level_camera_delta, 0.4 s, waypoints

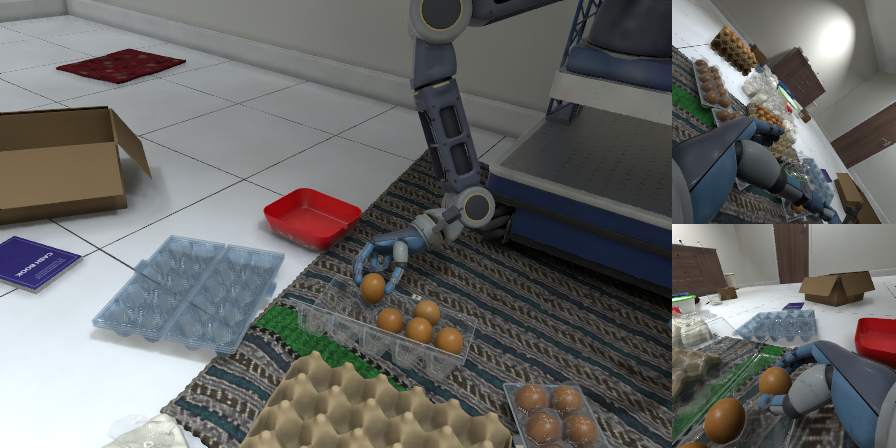R 99 527 686, -32 57 -75, -92 0 39, 34, tips 13 15 104, 20 61 105, 6 62 105, -8 36 47. L 463 367 511, -87 -13 47, 48 -18 86, 81, tips 13 10 103, 18 -89 104, 3 -89 105, -11 -90 102. Camera 592, 4 52 85, 100 -7 0

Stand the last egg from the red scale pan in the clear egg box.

R500516500500500500485t501514498i499494499m500493498r500500500 L500500500500500500500
